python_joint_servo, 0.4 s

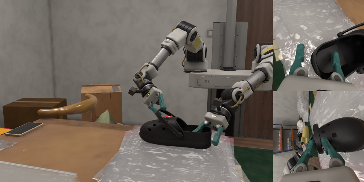R joints 4 62 -28 81 -70 -66 -69, 634 -260 133, 69 55 -47, -1 -63 -77, 13. L joints 4 91 59 50 -88 15 -157, 688 -95 61, 62 -46 -63, -57 -82 3, 72. Torso joints 625. Camera 1569 -73 376, -94 -28 -18, -29 96 0
right.servo_j([0.065, 1.086, -0.484, 1.420, -1.229, -1.149, -1.200])
right.gripper.move(0.013)
left.servo_j([0.066, 1.589, 1.022, 0.881, -1.529, 0.270, -2.734])
left.gripper.move(0.072)
torso.move(0.625)

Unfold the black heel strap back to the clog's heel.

right.servo_j([-0.142, 0.926, -0.584, 1.568, -1.279, -0.905, -1.294])
right.gripper.move(0.000)
left.servo_j([0.043, 1.606, 1.010, 0.848, -1.535, 0.277, -2.740])
torso.move(0.624)
